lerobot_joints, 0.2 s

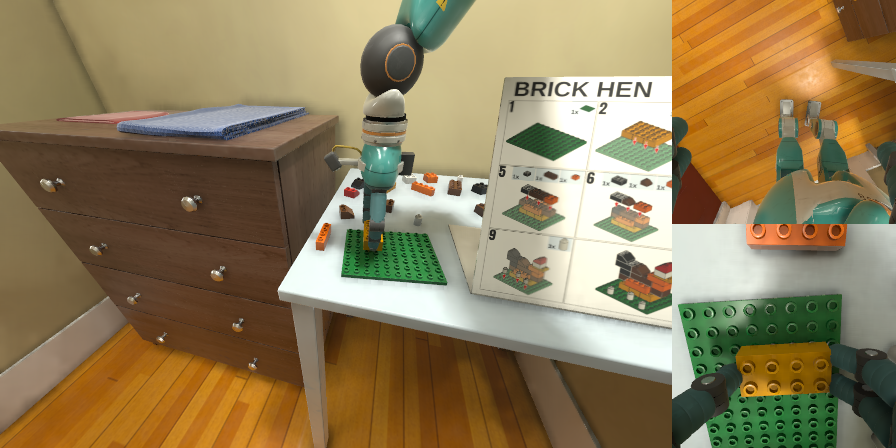R joints -55 143 31 116 -82 35 -78, 351 -344 42, 1 -1 -100, 61 -80 1, 57, tips 0 -37 145, 12 37 146, -12 37 147. L joints 108 60 -50 113 -62 111 -4, 348 132 390, 0 0 -100, 0 -100 0, 126, tips 0 75 145, 12 -74 147, -12 -74 147. Torso joints 467. Base. Head -46 32. Camera 170 -64 258, 59 -61 -53, -72 -70 0
{"right_j1.pos": -55.3, "right_j2.pos": 142.5, "right_j3.pos": 31.2, "right_j4.pos": 116.0, "right_j5.pos": -81.5, "right_j6.pos": 35.1, "right_j7.pos": -77.7, "right_grip.pos": 45, "right_thumb_x.pos": 0.0, "right_thumb_y.pos": -36.8, "right_thumb_z.pos": 145.0, "right_index_x.pos": 11.5, "right_index_y.pos": 37.3, "right_index_z.pos": 146.5, "right_middle_x.pos": -11.5, "right_middle_y.pos": 37.4, "right_middle_z.pos": 146.5, "left_j1.pos": 108.2, "left_j2.pos": 60.3, "left_j3.pos": -49.6, "left_j4.pos": 113.5, "left_j5.pos": -61.6, "left_j6.pos": 111.2, "left_j7.pos": -4.2, "left_grip.pos": 100, "left_thumb_x.pos": 0.0, "left_thumb_y.pos": 75.1, "left_thumb_z.pos": 145.4, "left_index_x.pos": 11.5, "left_index_y.pos": -74.0, "left_index_z.pos": 146.5, "left_middle_x.pos": -11.5, "left_middle_y.pos": -74.1, "left_middle_z.pos": 146.5, "t1.pos": 467.5, "forward.pos": 0.0, "left.pos": 0.0, "turn_left.pos": 0.0, "pan.pos": -45.8, "tilt.pos": 32.1}

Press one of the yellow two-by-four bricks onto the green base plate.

{"right_j1.pos": -56.4, "right_j2.pos": 142.8, "right_j3.pos": 31.6, "right_j4.pos": 115.6, "right_j5.pos": -82.6, "right_j6.pos": 34.4, "right_j7.pos": -76.8, "right_grip.pos": 33, "right_thumb_x.pos": 0.0, "right_thumb_y.pos": -3.3, "right_thumb_z.pos": 134.2, "right_index_x.pos": 11.5, "right_index_y.pos": 10.5, "right_index_z.pos": 139.6, "right_middle_x.pos": -11.5, "right_middle_y.pos": 9.5, "right_middle_z.pos": 139.6, "left_j1.pos": 108.6, "left_j2.pos": 60.4, "left_j3.pos": -49.5, "left_j4.pos": 113.4, "left_j5.pos": -61.5, "left_j6.pos": 111.3, "left_j7.pos": -4.1, "left_grip.pos": 100, "left_thumb_x.pos": 0.0, "left_thumb_y.pos": 75.1, "left_thumb_z.pos": 145.4, "left_index_x.pos": 11.5, "left_index_y.pos": -74.0, "left_index_z.pos": 146.5, "left_middle_x.pos": -11.5, "left_middle_y.pos": -74.1, "left_middle_z.pos": 146.5, "t1.pos": 466.5, "forward.pos": -0.1, "left.pos": -0.1, "turn_left.pos": 0.0, "pan.pos": -45.7, "tilt.pos": 32.1}
